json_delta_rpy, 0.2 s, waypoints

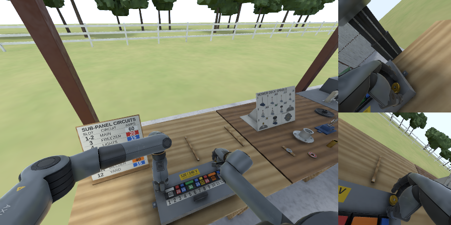R 402 -387 73, 0 0 -100, 93 -37 0, 38, tips 17 20 123, 26 74 125, 6 74 124, -13 40 67. L 399 -57 72, 1 0 -100, 100 -9 1, 37, tips 16 -20 123, 26 -74 125, 6 -74 124, -13 -41 66. Base. Camera 133 -26 707, 76 -24 -61, -30 -95 0

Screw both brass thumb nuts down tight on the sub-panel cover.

{"right": {"position": {"x": 0.2, "y": -0.3, "z": -1.6}, "rotation": {"roll": 0.0, "pitch": 0.0, "yaw": -0.5}, "grip": 0.30, "thumb": {"thumb_x": 0.0, "thumb_y": 5.0, "thumb_z": 0.0}, "index": {"index_x": 0.0, "index_y": -4.1, "index_z": 0.0}, "middle": {"middle_x": 0.0, "middle_y": -5.0, "middle_z": 0.0}, "ring": {"ring_x": -0.1, "ring_y": -0.3, "ring_z": -0.2}}, "left": {"position": {"x": 0.2, "y": -0.1, "z": -1.1}, "rotation": {"roll": 0.0, "pitch": 0.0, "yaw": -0.5}, "grip": 0.29, "thumb": {"thumb_x": 0.0, "thumb_y": -5.0, "thumb_z": 0.0}, "index": {"index_x": 0.0, "index_y": 5.0, "index_z": 0.0}, "middle": {"middle_x": 0.0, "middle_y": 5.2, "middle_z": 0.0}, "ring": {"ring_x": -0.1, "ring_y": 0.0, "ring_z": 0.1}}}
